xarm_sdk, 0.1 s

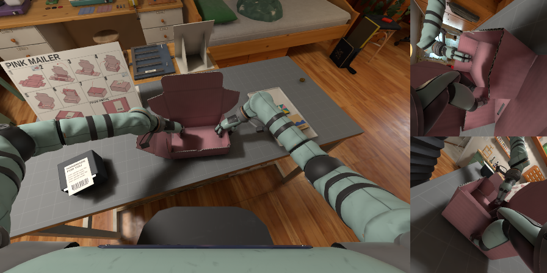R 476 -85 31, -1 6 -100, -8 100 6, 12, tips 14 33 102, 18 56 105, 3 57 103. L 486 121 41, 43 1 -90, -7 100 -2, 0, tips 13 -33 104, 14 -45 104, 4 -41 103. Base. Head 0 55. Camera 81 1 626, 54 0 -84, 0 -100 0
right.set_servo_cartesian([475.6, -84.9, 30.9, 176.5, -0.1, -175.5])
right.set_gripper_position(124)
right.move_thumb(14.2, 32.5, 101.8)
right.move_index(18.2, 56.4, 104.6)
right.move_middle(3.5, 57.5, 103.3)
left.set_servo_cartesian([486.1, 121.0, 41.0, -178.6, 25.6, -175.4])
left.set_gripper_position(0)
left.move_thumb(12.8, -33.1, 103.8)
left.move_index(13.8, -45.3, 104.4)
left.move_middle(3.9, -41.2, 103.3)
base.move(0.0, 0.0, 0.0)
head.move(0.1, 54.9)

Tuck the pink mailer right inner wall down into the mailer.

right.set_servo_cartesian([476.4, -87.1, 31.4, 176.4, -0.2, -175.4])
right.set_gripper_position(0)
right.move_thumb(15.5, 58.1, 87.9)
right.move_index(16.8, 35.0, 95.4)
right.move_middle(3.7, 51.6, 101.4)
left.set_servo_cartesian([486.1, 120.7, 34.9, -178.9, 25.3, -175.6])
left.move_thumb(12.1, -50.0, 96.8)
left.move_index(16.5, -30.9, 98.0)
left.move_middle(4.1, -39.7, 102.0)
base.move(0.0, -0.1, 0.0)
